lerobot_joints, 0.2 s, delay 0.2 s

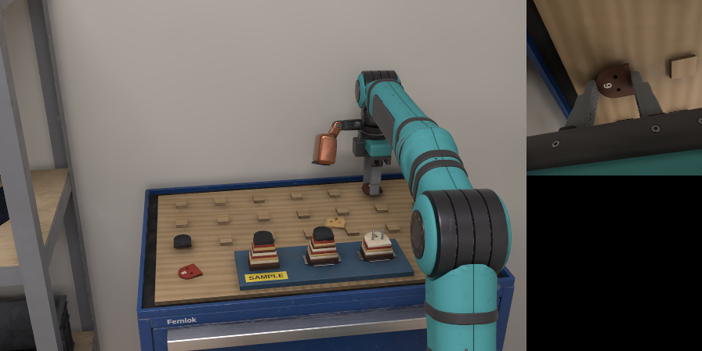R joints -18 17 75 0 87 -95, 793 243 30, 0 0 -100, -92 -39 0, 42. Base. Camera -551 118 705, 86 24 -44, 27 -96 -1
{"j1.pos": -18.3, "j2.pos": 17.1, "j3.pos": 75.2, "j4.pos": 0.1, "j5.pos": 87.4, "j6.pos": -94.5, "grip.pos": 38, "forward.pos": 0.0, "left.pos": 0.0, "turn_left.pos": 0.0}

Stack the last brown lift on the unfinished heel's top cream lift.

{"j1.pos": -18.4, "j2.pos": 16.5, "j3.pos": 73.1, "j4.pos": 0.1, "j5.pos": 90.2, "j6.pos": -94.4, "grip.pos": 29, "forward.pos": 0.0, "left.pos": 0.1, "turn_left.pos": 0.0}
